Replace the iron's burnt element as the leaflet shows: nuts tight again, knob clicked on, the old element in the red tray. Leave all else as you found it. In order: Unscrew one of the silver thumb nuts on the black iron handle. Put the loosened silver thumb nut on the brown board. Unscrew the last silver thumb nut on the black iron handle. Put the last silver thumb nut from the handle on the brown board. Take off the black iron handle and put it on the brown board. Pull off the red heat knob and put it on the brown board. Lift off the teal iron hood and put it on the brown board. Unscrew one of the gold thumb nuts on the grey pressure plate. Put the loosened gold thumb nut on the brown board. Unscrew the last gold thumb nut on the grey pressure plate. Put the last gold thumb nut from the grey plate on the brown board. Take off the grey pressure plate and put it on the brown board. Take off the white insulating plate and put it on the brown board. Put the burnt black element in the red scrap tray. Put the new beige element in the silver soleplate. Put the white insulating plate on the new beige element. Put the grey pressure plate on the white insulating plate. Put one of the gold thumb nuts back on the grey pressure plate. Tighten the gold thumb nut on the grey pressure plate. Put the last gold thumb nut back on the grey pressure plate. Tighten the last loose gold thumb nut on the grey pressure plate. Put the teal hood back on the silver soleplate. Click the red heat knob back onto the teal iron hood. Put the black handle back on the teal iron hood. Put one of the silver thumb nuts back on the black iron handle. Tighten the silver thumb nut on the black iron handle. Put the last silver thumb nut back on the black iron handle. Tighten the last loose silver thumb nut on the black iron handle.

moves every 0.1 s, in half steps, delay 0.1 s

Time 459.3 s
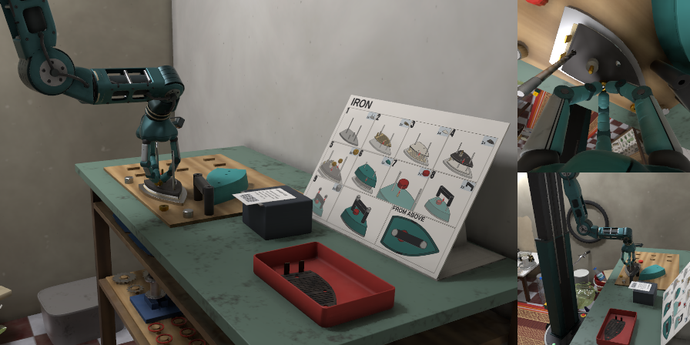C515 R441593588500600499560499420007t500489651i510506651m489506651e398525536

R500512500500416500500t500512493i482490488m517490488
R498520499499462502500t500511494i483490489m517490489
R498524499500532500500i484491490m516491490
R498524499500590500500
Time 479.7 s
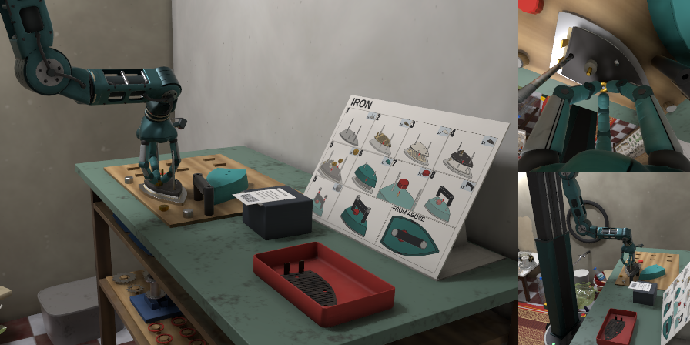C515 R441593588500600500539500408011t500487652i512507652m487507652e395525534

R503502499500414500500
R502504501500382500500t500501500
R502506501500382500500
R499516502500414500500i500500499
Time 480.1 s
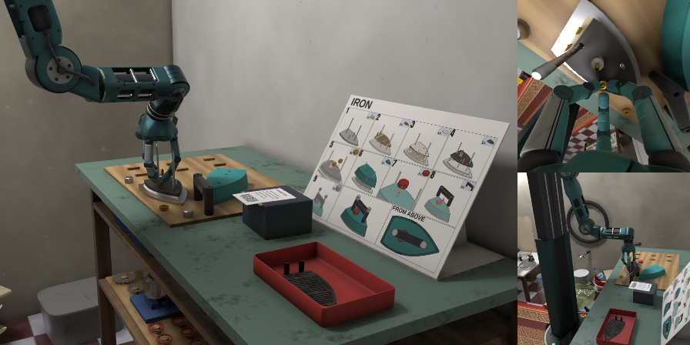C515 R441592588501600500576499435011t500486653i512507653m488507652e402524538

R499524502499462502500
R500524500499532502500t500499500
R501524498500590500500
R501524498498622499500t500498501
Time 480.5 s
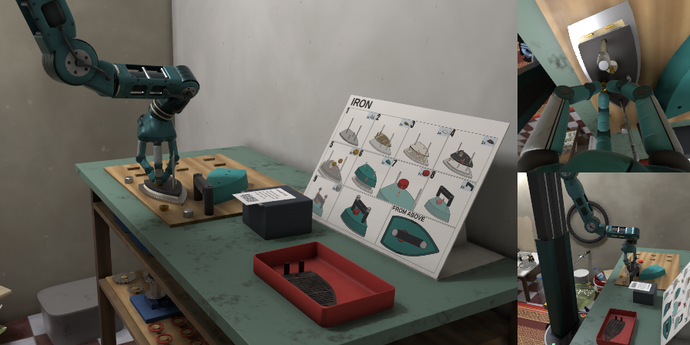C515 R441593588500600500592500460010t500488652i512507652m488507652e406522542

R501520498498622499500m500500501
R500510500500590500500t500498502i500500501
R500500500t500497502
R500500500500472500500
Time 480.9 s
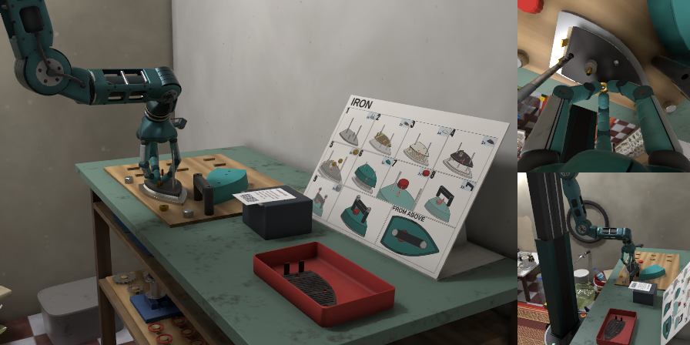C515 R441593588500600500539500408010t500487652i512507652m488507652e395525534

R500502500500422500500
R502504501502432501500t500501500
hold
Rt500501499
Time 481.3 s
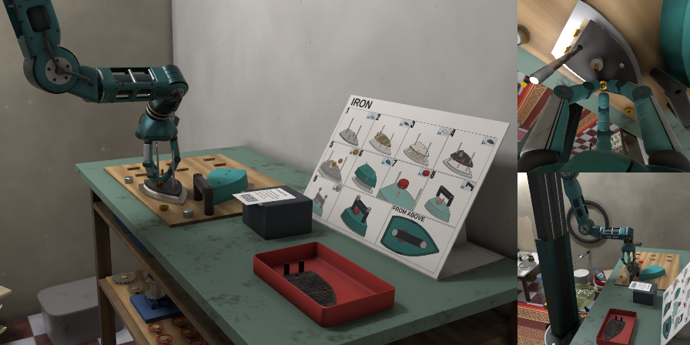C515 R441592588500600500567500426012t500485653i512507653m488507653e400524537

R500504500500500500500
hold
R500506500500492500500
R500508500500450500500
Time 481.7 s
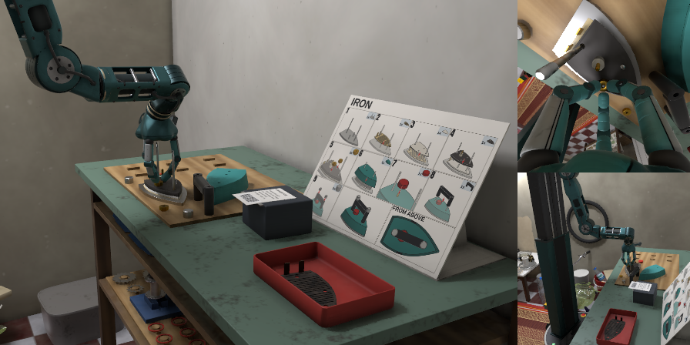C515 R441592588500600500568500427011t500486652i512507653m488507653e400524537

R500508500500412500500
R502516501500420500500
R499526502
R500524500497532501500
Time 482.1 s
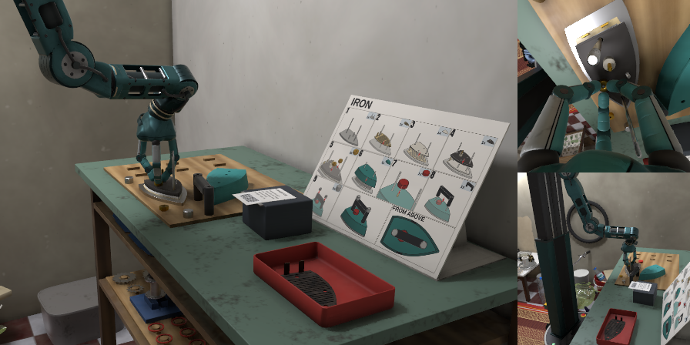C515 R441593588500600501593500464011t500486652i512507653m488507653e406522542

R499522497498590499500
R499522497500620500500
R500520500500622500500t500500501
R500510500499588502500
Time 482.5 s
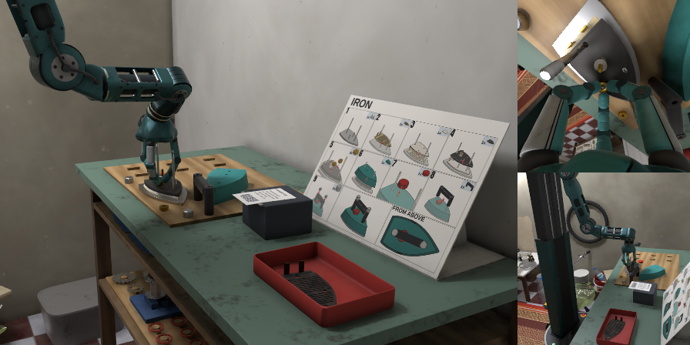C515 R441593588501600500568500426011t500486652i512507653m488507652e401524537

R500500500500542500500
R500500500500474500500t500500501i500500499
R500502500500414500500
R502504501502382501500
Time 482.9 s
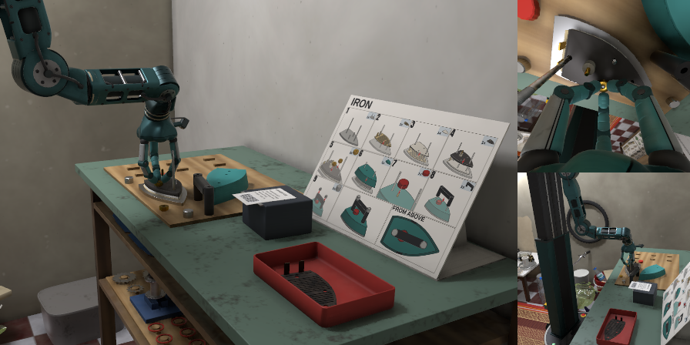C515 R441593588500600499543499410011t500486653i512507653m488507653e396525534

R500506500502382501500
R500516500499414502500i500500501
R499524502499460502500
R500524500500532500500t500499500
